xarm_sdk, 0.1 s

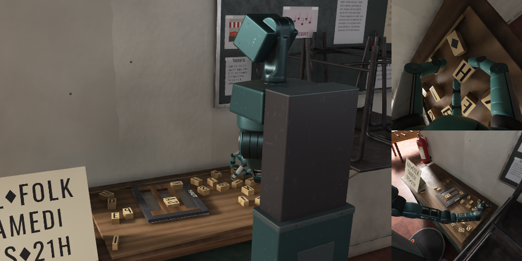R 679 -312 48, 60 15 -79, -76 -19 -62, 51, tips 0 -32 151, 30 18 152, -31 18 153. Base. Camera -847 669 765, 86 -43 -28, -45 -89 1
arm.set_servo_cartesian([679.2, -311.5, 48.0, -141.8, 0.1, -75.9])
arm.set_gripper_position(296)
arm.move_thumb(0.0, -31.7, 151.5)
arm.move_index(30.4, 17.5, 152.5)
arm.move_middle(-30.5, 17.6, 152.5)
base.move(0.0, 0.0, 0.0)

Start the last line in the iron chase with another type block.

arm.set_servo_cartesian([679.3, -311.6, 63.8, -141.8, 0.0, -75.9])
arm.set_gripper_position(209)
arm.move_thumb(0.0, -31.5, 151.4)
arm.move_index(25.5, 14.2, 150.6)
arm.move_middle(-25.6, 14.2, 150.7)
base.move(0.2, 0.0, 0.0)
